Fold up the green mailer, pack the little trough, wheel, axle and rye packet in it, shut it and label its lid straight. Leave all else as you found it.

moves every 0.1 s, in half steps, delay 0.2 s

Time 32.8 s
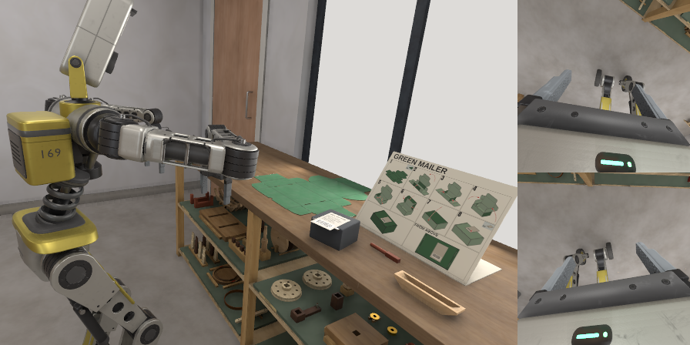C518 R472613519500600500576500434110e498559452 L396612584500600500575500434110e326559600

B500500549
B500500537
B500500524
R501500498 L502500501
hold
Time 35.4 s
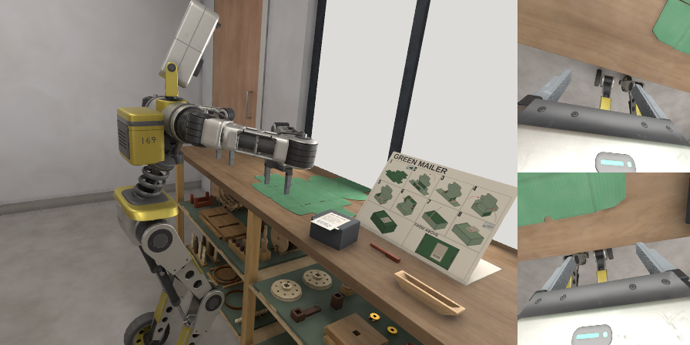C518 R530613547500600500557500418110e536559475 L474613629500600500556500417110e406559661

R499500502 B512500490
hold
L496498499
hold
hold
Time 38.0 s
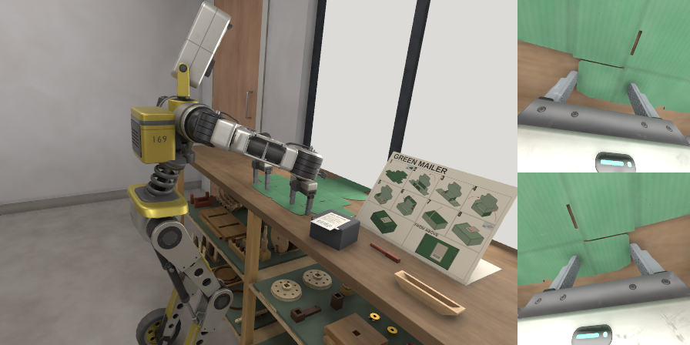C518 R553637557497600505552506415091e543570484 L515637619503600495552494415091e451572656

R426500508e500502500 L429502501
R420500508e500502500 L423502501
R419500510e499508508 L423502501
R419500510e498512510 L423502501
R420500508e499512513 L423502501
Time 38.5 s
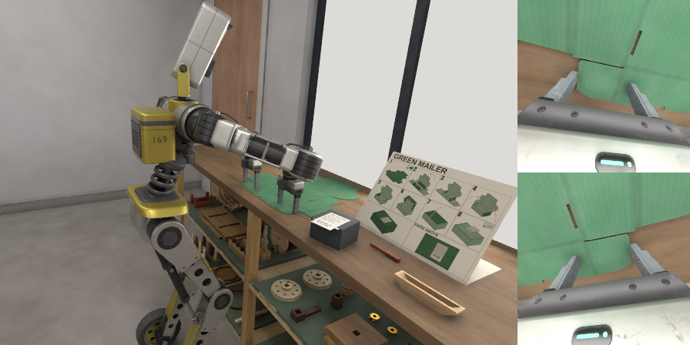C518 R539637558498600505552505415091e542570484 L501637620504600495552494415091e439572661

R420500508 L423502501
R422500509 L425502499
R435500507 L438502500
R453498506 L458500499
R473490505 L477492498
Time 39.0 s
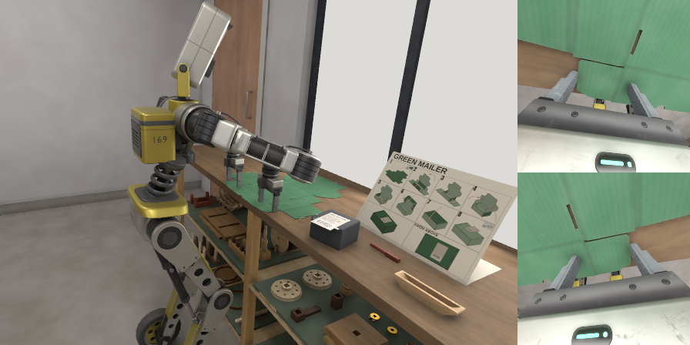C518 R519637559498600505552505415091e542573488 L481637621504600495552494415091e422570666

R487480506 L493480495
R495470509 L503470493
R494466511 L506466489
R491466514 L509466486
R489468517 L511468483
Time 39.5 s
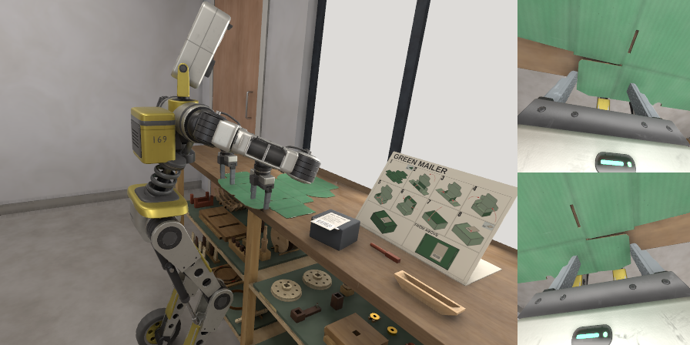C518 R513633560497600505552506415091e543574491 L475633621503600495552494415091e417568667

R488470521 L512470479
R492474516 L512474485
R521486489 L502486524e479482505
R557498462 L493498570
R582506458 L501508592
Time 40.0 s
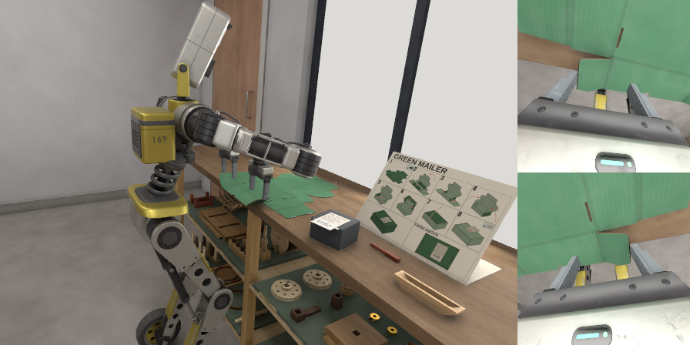C518 R511625563497600505552505415090e544571496 L477625618503600495552495415091e421566667

R592514473 L518514593
R598518484e495486464 L529516592
R597518486 L531516593
R597516486 L531518593
R589516485 L529516586
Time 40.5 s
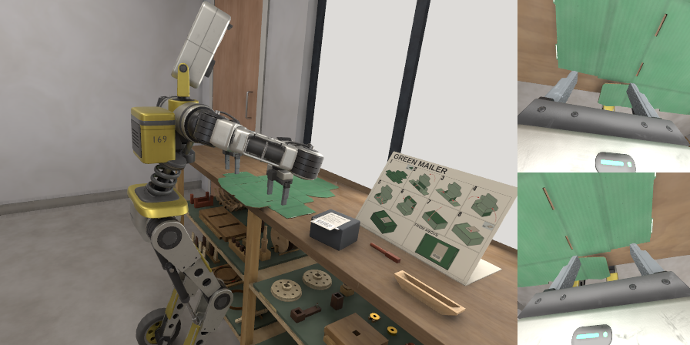C518 R532627555496600506552507415090e542567481 L480627640503600494552493415090e411563668

R555510491 L518510554
R520502497 L506502519
hold
hold
hold
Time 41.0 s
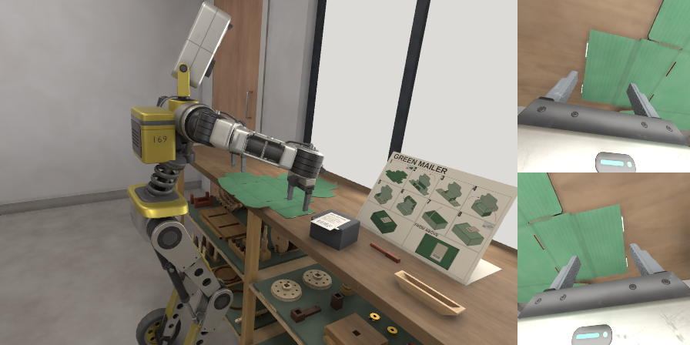C518 R550630553496600506552507415090e542567479 L485630657503600494552493415090e413563668

hold
R497526501 L503526497
R497546501 L507546494
R495538507 L509538488
R494512511 L507512488
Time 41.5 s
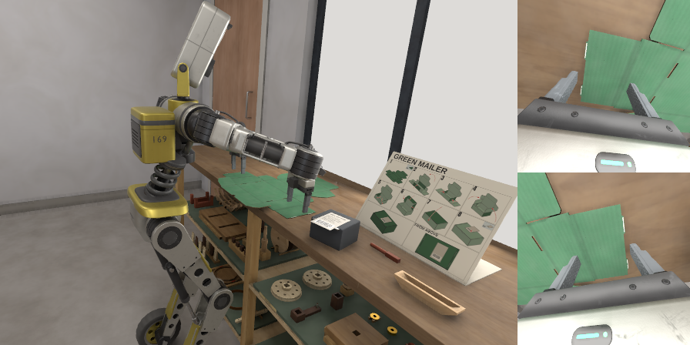C518 R549634553497600506552506415090e542567479 L486634656504600494552493415090e413564668

R495500509 L506502489
R497498503 L504500495
R497488503 L504490495498502499500
R496476505 L505476493
R495466509 L505464491e499482504
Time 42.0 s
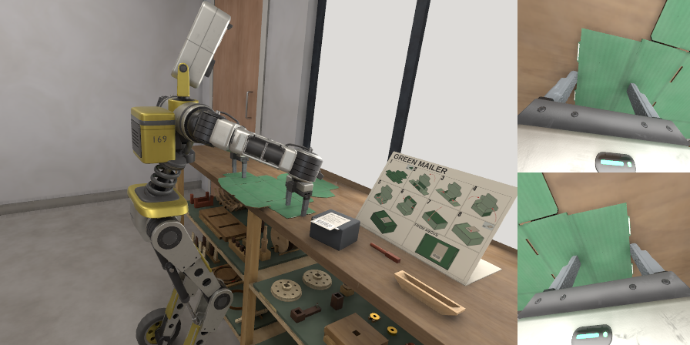C518 R549637554497600505552506415090e542570481 L487637655503600495552494415091e416566667

R492460514 L507460488
R488460519e507484511 L511460483
R487460523e508482514 L513462477
R483464528e507486520 L517466472
R482470530 L518470470
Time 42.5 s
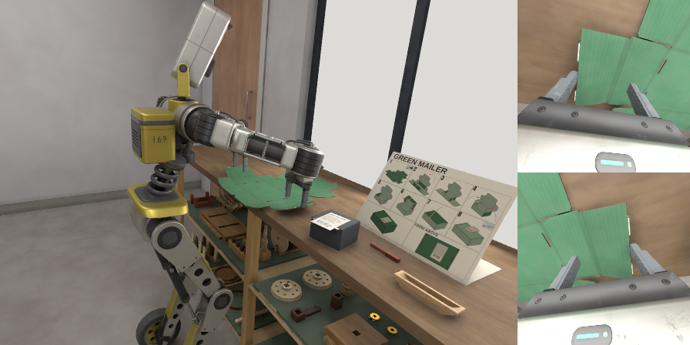C518 R547627556497600505552505415091e543567481 L488627653503600495552495415091e416563668

R486482520 L512480479
R495496507 L505496491
R506510489 L495510509
R514522475 L486520525
R518524470 L482524530
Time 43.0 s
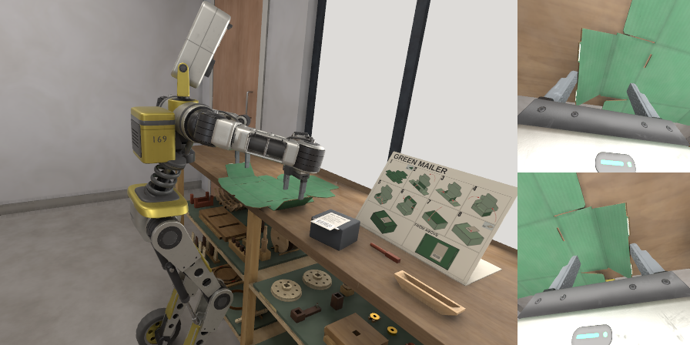C518 R546622559497600505552505415090e544564485 L490622650503600495552495415091e419561668

R519518479 L490518526
R527506525 L536506513
R539496573 L584496500
R543496600 L606496491
R539502600 L608504487
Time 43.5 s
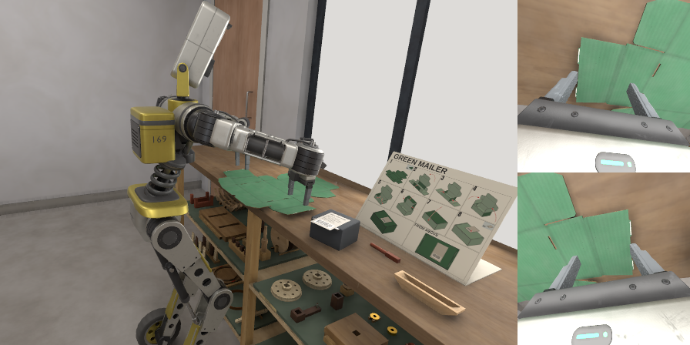C518 R551626559497600506552507415090e543566482 L493626655504600494552493415090e418562668

R531518599 L603520483e598512467
R525532593 L591532479e591512462
R513526556 L555524485
R504508519 L519508494
hold
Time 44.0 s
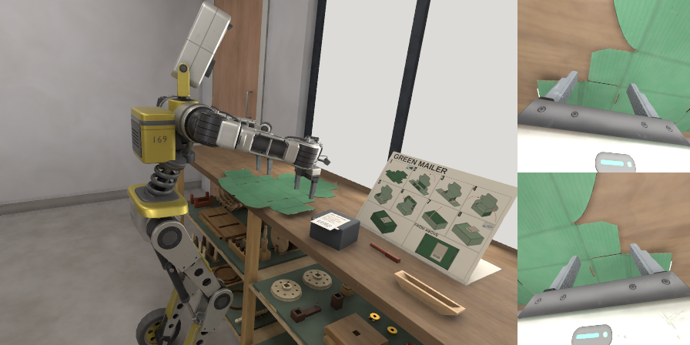C518 R560630585496600505552507415090e544569510 L519630651503600494552493415090e445566661

R500500500
L500502500
hold
hold
hold
hold
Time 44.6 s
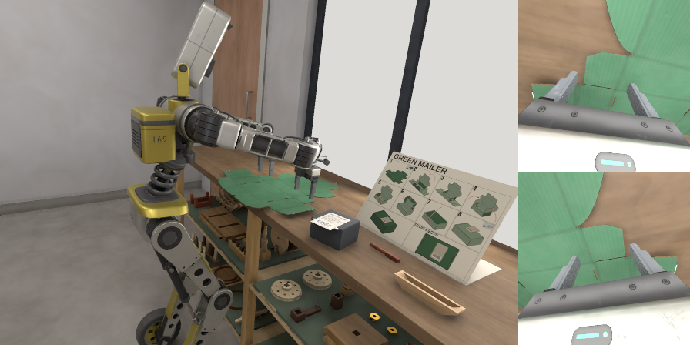C518 R560631585497600506552507415090e543569513 L520631651503600494552493415090e447566659

R501524503 L501524496
R500542504e495512509 L504544491
R495534507 L507536488
R493512512 L509510488
R495502509
R498498506
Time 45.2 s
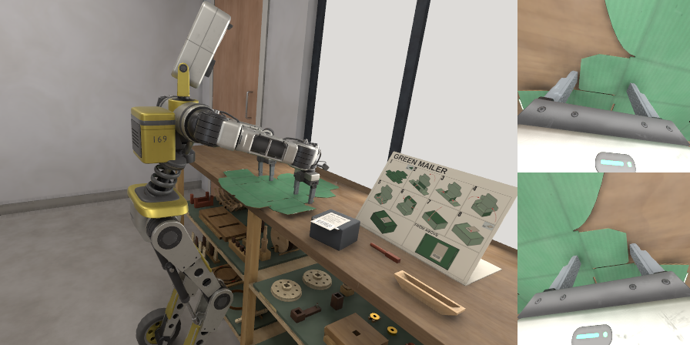C518 R560637587497600506552507415090e542571514 L521637649503600495552494415090e448569658

R498490506 L504492495
R496480505 L504482495
R495470507 L505470491
R492466510 L506466489
R490466515 L509464486
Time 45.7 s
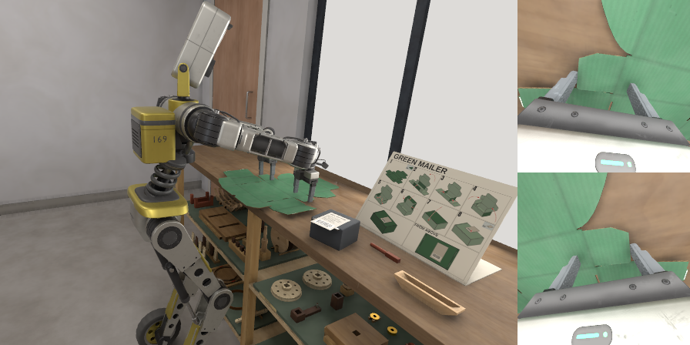C518 R559633587497600505552506415091e543570515 L522634648503600495552494415091e449568658

R488466519 L511466483
R486470520 L513468477
R488474519 L512474479
R501482498 L499482502
R518492470504500501479 L482492530496500499479
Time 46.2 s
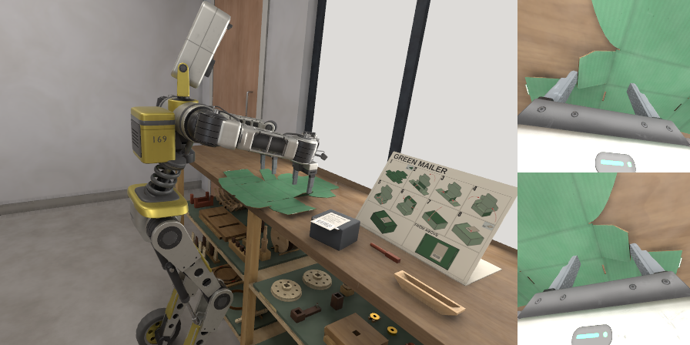C518 R558626590497600505552505415091e543567517 L523626645503600495552495415091e450565658

R531500447 L469498553
R536506439499500502460 L463504559500500500460e460494521
R538510440499500502460e506496451 L462510560501500498460e462496520
R534514444500500500460e504496455 L466514556500500500460e465498514
R520520465 L478522535500500500500
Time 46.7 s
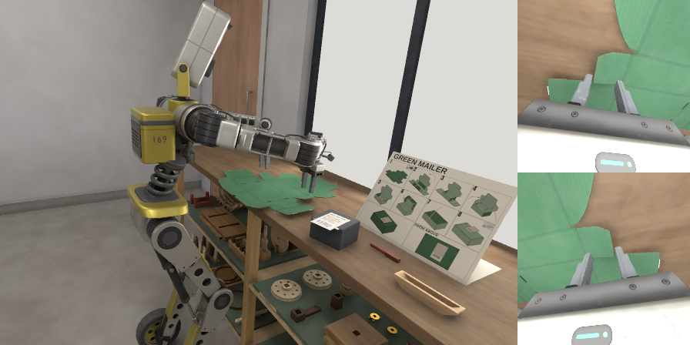C518 R564625580496600506552507415030e544566509 L517625656503600494552493415030e444564661

R507526488 L493526512
R502518501 L501518503
L502506501
hold
R500500500
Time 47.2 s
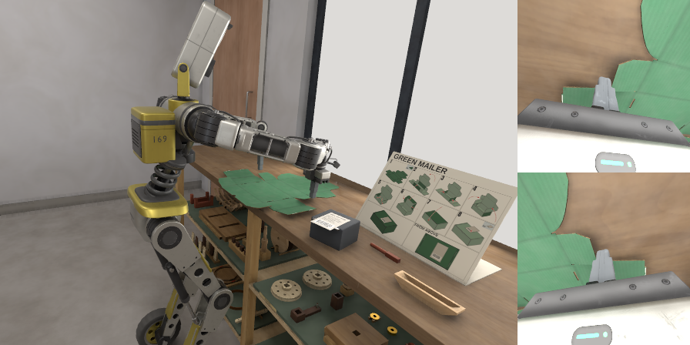C518 R568630574496600506552507415000e545567503 L514630662504600494552493415000e440565663

R500506500 L500506500
R499528502 L501528496
R499548504 L505548493
R494538511 L508538490
R490512515 L510512485
R490486515504500501500 L508486484497500497500
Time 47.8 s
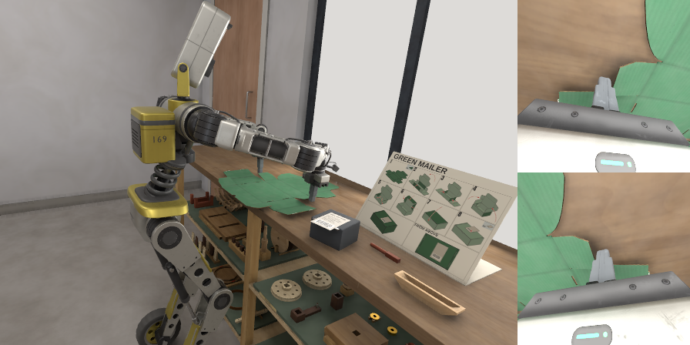C518 R567635574496600506552507415000e544570504 L514635661504600494552493415000e441568662

R492472514507500505500 L508470484493500495500
R488462521514500508500 L513462477486500492500
R482458532519500512500 L518460468481500488500
R472460545519500512500 L529460453481500488500
R465462559515500510500 L535464441485502490500
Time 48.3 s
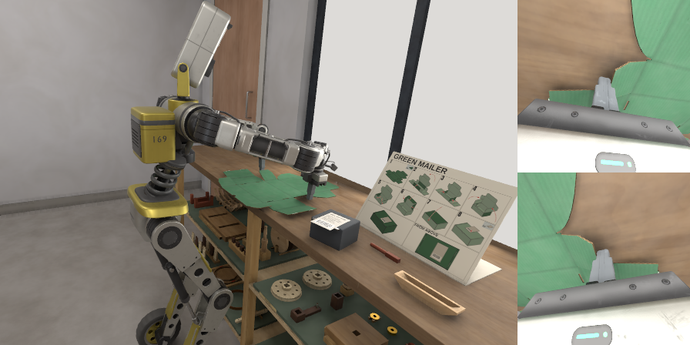C518 R565632578493599511552513415000e544570505 L516632657507599489552487416000e441568662

R461476564511498506500e500494534 L539478436489502494500e526494488
R465494559 L537494441
R466514556 L534514444
R467532552 L531532447
R473550543 L525550456
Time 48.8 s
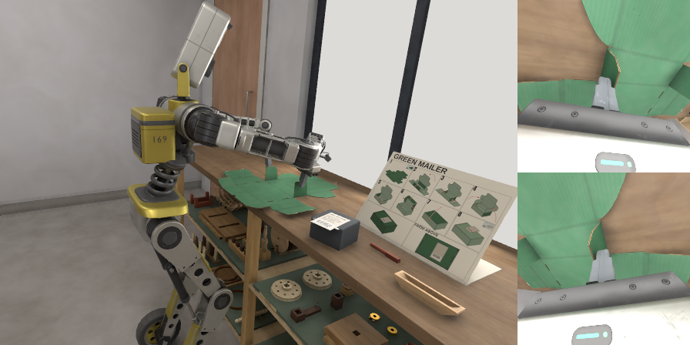C518 R556624592487597522551526418000e544569511 L525625643514597478550474417000e446567660

R482558532 L519558467
R490540515 L511540483
R496508505 L502506494
R496464499 L496466499
R493430491e516464480 L488432498
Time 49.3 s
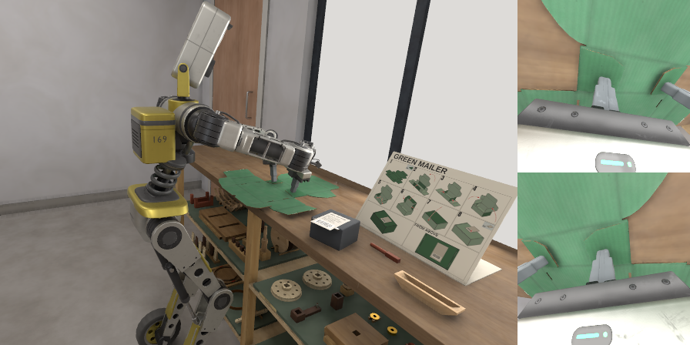C518 R550635602487597522551526418000e540574521 L531635633513597478550474417000e453572654

R471432470 L460432487
R447462448496502499500 L430460476502500501500e449478534
R440488432494500498500 L412488479505500504500e436488533
R446500422494500498500 L405500490507500505500e433490530
R456508413493500497500 L403508502506500507500
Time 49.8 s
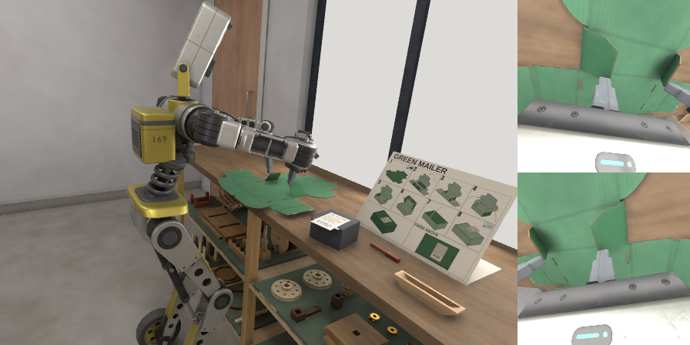C518 R544623596487597521551525417000e543569513 L523623630514597479550475417000e445567660

R464512409491500496500 L404512511506500507500
R467514406491500496500 L403514514509500505500
R467516406489500496500 L403514514509500505500
R469514407489500494500 L405514513508500507500
R468514409491500495500 L404514515508500507500
